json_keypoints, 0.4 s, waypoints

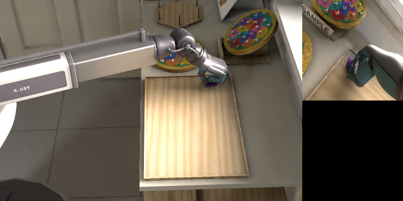R 747 433 12, 0 0 -100, 95 32 0, 0, tips 17 35 104, 19 58 104, 6 34 82, -9 31 75, -17 31 66. Camera 874 -870 1154, -19 70 -68, 97 22 -4
{"arm": {"points": [747.1, 433.3, 132.3, 737.8, 429.8, 12.3, 756.8, 436.1, 12.3], "thumb": [17.4, 35.2, 103.7], "index": [18.9, 58.1, 103.8], "middle": [6.2, 34.2, 82.3], "ring": [-8.7, 30.6, 75.0], "little": [-17.4, 31.2, 66.2]}}

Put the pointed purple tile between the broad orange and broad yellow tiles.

{"arm": {"points": [738.8, 439.8, 160.5, 730.3, 435.5, 40.5, 749.0, 443.6, 40.6], "thumb": [17.4, 38.1, 102.7], "index": [19.3, 55.0, 102.4], "middle": [6.3, 33.5, 78.0], "ring": [-8.6, 29.2, 69.9], "little": [-16.4, 31.2, 63.1]}}
